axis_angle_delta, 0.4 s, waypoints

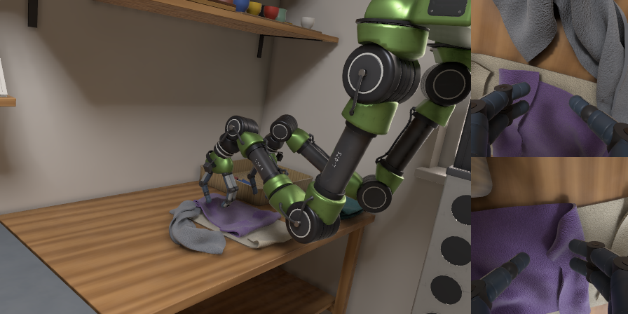R 518 -32 96, -11 0 -99, -99 2 11, 44, tips 0 -31 146, 12 30 147, -12 30 147. L 532 172 96, -11 0 -99, 97 20 -10, 44, tips 0 31 146, 12 -30 147, -12 -30 146. Base. Camera -286 1083 533, 63 -74 -23, -74 -66 13

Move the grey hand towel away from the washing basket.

right position: -0.8 -0.5 0.2; rotation: 0.18 -0.98 0.00 1.0; gripper: 4.2; thumb: 0.0 0.1 0.0; index: 0.0 -0.1 0.0; middle: 0.0 0.0 0.0
left position: 0.9 3.3 0.3; rotation: 0.04 -0.34 0.94 5.9; gripper: 5.4; thumb: 0.0 0.6 0.0; index: 0.0 -0.6 0.0; middle: 0.0 -0.6 0.0
base: 0.0 0.0 0.0
